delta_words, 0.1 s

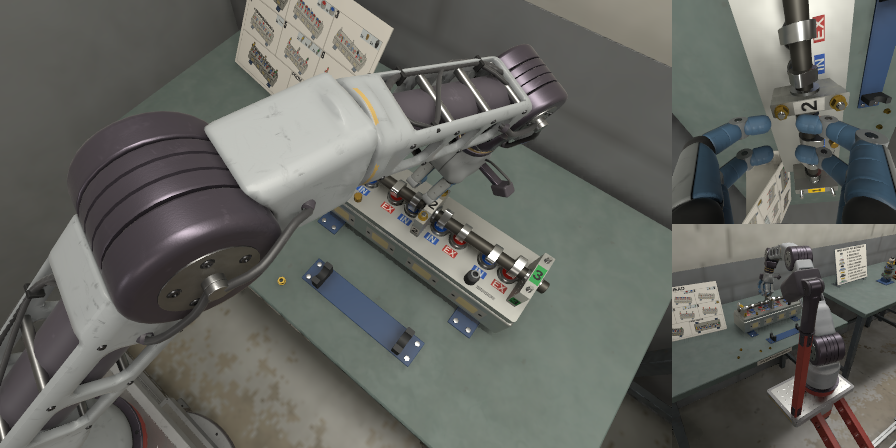R 166 570 350, -13 98 15, -76 0 -65, 23, tips 19 -20 131, 18 20 131, -18 19 131, -18 -20 131. Base. Camera 1639, -1 91 42, 100 1 0

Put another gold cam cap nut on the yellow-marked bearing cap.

R left 19 up 22 away 1 ccw 11 open 2t500500500i500501500m500502500r500499500
